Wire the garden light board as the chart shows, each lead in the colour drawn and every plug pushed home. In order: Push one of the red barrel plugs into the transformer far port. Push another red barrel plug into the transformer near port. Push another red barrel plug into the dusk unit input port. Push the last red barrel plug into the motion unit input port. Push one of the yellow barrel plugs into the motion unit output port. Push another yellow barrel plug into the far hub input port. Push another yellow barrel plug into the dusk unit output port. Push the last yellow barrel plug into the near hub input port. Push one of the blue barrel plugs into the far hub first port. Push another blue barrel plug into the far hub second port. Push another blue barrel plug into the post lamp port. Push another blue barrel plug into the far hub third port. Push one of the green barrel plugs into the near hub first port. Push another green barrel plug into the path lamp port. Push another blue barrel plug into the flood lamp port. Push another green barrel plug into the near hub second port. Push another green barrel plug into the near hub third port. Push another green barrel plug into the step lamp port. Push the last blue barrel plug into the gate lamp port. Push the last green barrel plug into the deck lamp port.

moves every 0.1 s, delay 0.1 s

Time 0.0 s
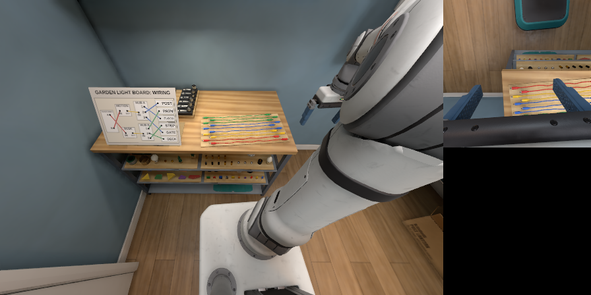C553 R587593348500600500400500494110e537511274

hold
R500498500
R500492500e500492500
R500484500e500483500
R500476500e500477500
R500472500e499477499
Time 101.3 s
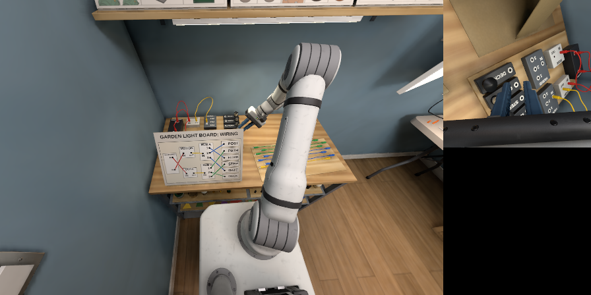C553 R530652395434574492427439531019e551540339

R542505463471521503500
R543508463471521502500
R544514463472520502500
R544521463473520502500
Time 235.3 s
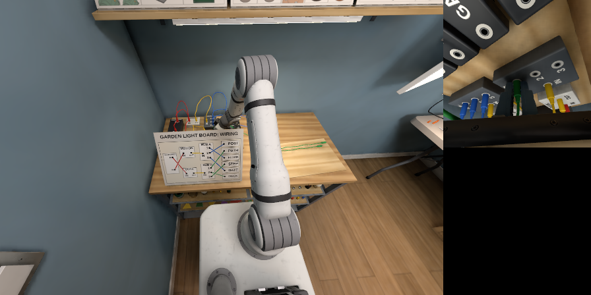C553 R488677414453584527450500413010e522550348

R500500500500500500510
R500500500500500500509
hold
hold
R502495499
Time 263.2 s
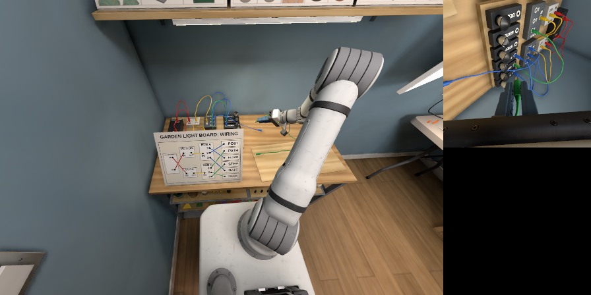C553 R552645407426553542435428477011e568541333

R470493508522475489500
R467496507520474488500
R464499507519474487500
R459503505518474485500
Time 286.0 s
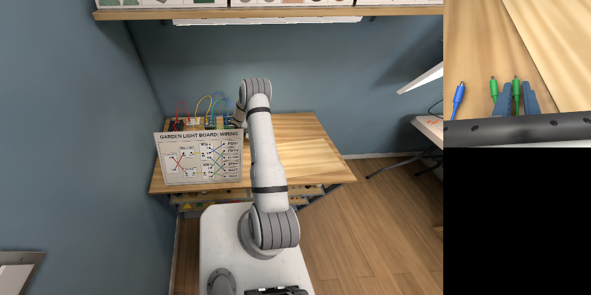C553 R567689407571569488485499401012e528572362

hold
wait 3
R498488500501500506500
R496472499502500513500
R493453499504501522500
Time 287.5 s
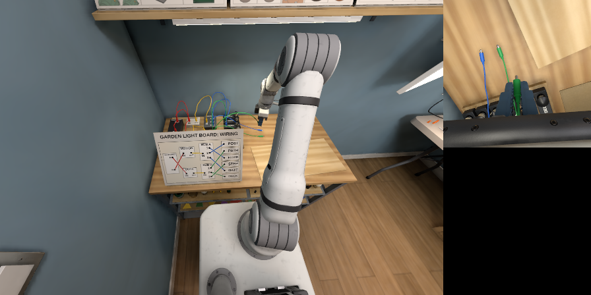C553 R556649406497600503476502403011e544533332

R458451501508505533500
R447457502507504528500
R439465503506504522500
R434477505504503516500
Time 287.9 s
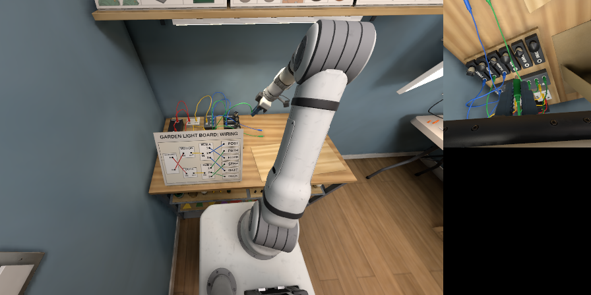C553 R540630406457589516468501405011e546527322

R434490508503503511500
R442510516502503508500
R454528524502502506500
R475544530501501504500
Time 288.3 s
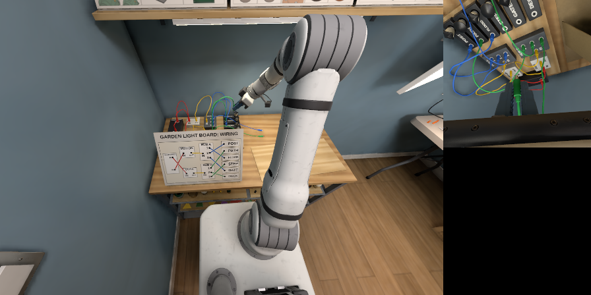C553 R513627411443579523463501407011e538528326

R493551530
R502552523
R504549516
R503546509
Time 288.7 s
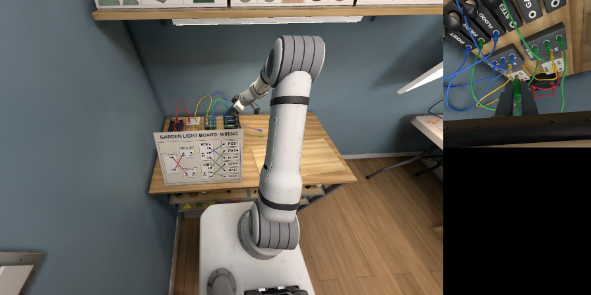C553 R510644421441577524463500407011e538537338

R503545505
R503541502
R503535501
R501525498
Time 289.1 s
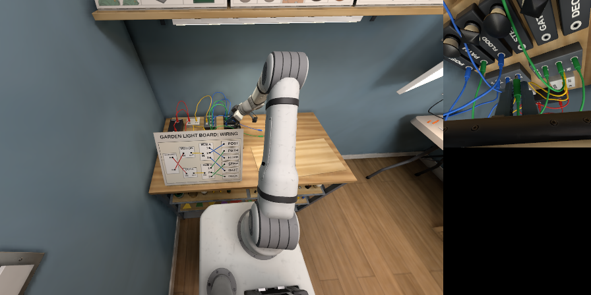C553 R511662424441577524463500407011e540548348

R499516495
R497509491
R496505490
R497502493
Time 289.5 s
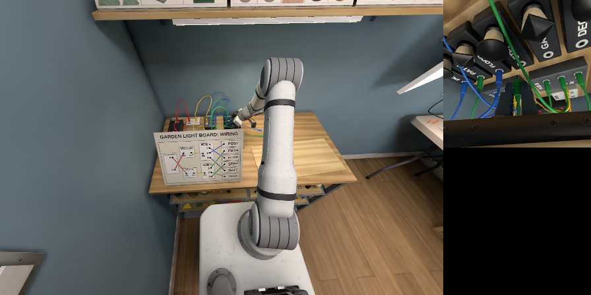C553 R511670422441577524463500407011e540552351

hold
hold
hold
hold
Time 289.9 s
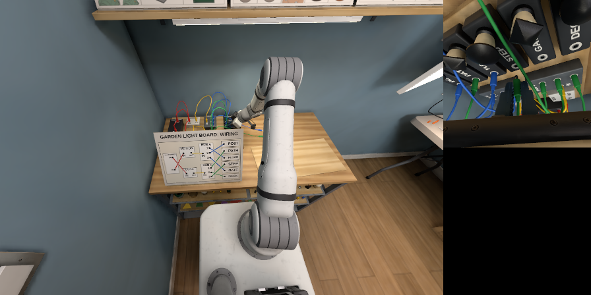C553 R510671420441577524463500407011e540552350

R499503500
R499507500
R499510500
R500509500
R500509499
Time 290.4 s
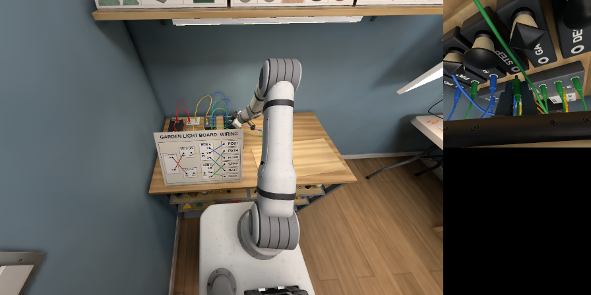C553 R510673421441577524463500407011e540554352

R500509499
R500510500
R500511500
R500513499
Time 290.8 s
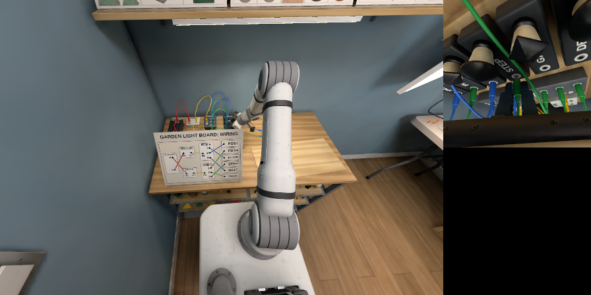C553 R510676421441577524463501407011e540555353

R501515499
R500514500
R499510500
R499507500
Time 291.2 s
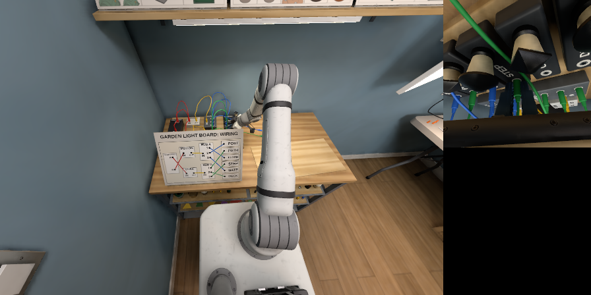C553 R510678421440576525463501407011e540557355

R499503500
hold
R500502499
hold
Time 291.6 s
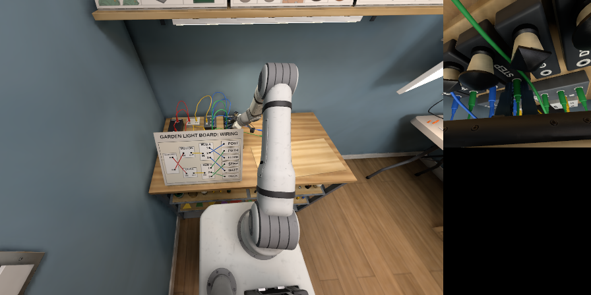C553 R510678421441577524463500407011e540557354

hold
R500500500500500500500
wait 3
R500500500500500500510
R500500500500500500508
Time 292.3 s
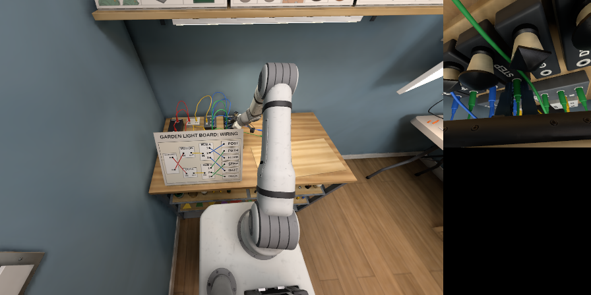C553 R510678421441577524463501407011e540557354

hold
hold
R503495499
R509484496
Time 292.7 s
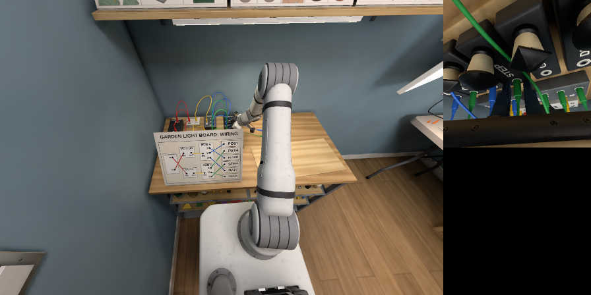C553 R510678420441577524463500407019e540556353

R518472494499500496500
R528463495496499488500
R534462498492497480500
R536469503490496473500
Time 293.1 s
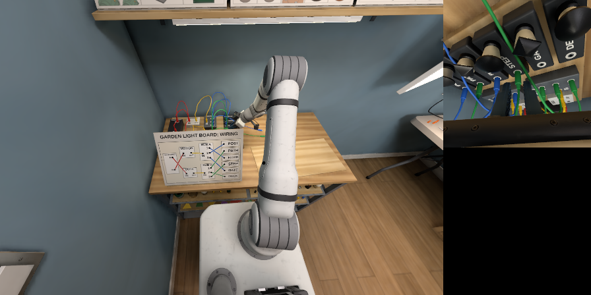C553 R516669419446581522463501407019e541549348

R534478506489496469500
R533484509490497467500
R533489509490497467500
R533495511490497467500
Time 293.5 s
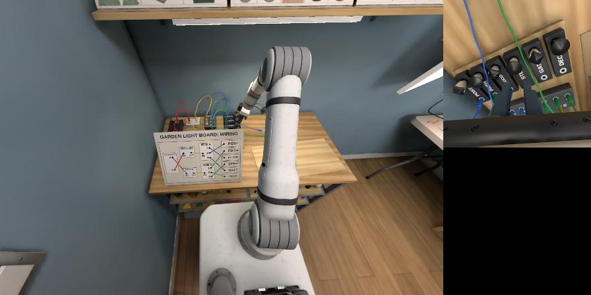C553 R530658420480598507469500405019e537543344

R533502512491497467500
R533507514492497467500
R532513514492497467500
R532522515492497466500
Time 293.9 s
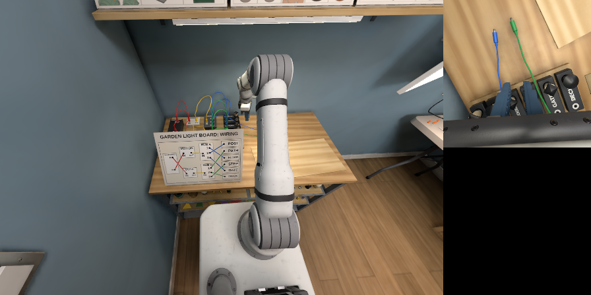C553 R544658425524597494473501404019e531551350

R530531515492497468500
R526537513494498473500
R521538509495498479500
R514532506497498486500
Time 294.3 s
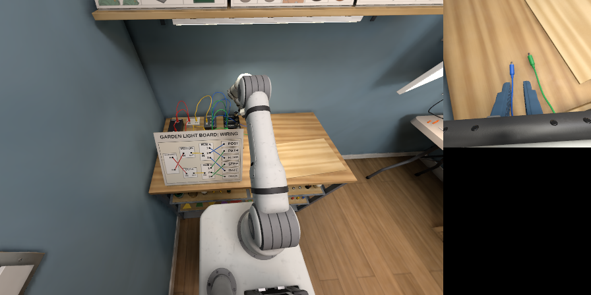C553 R556669430561578486477500403019e526571361

R508522503499499492500
R504510501500500496500
hold
hold
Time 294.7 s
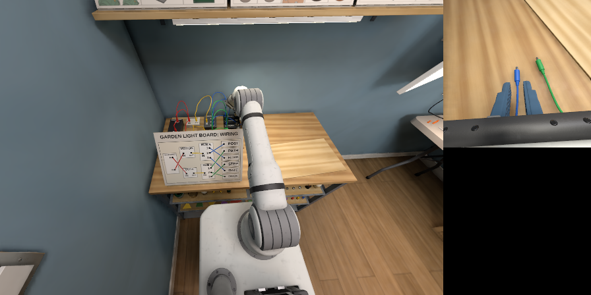C553 R560678432571568484478500402019e524584366

hold
R509508498
R519515497500502500500
R523519495
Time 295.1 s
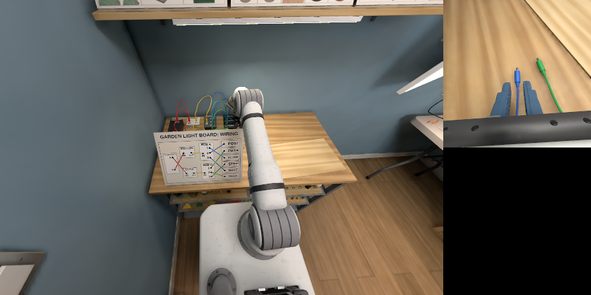C553 R562680431571568484478500402019e525584366

R519516497500502500500
R512513497
R508512498
R506511498
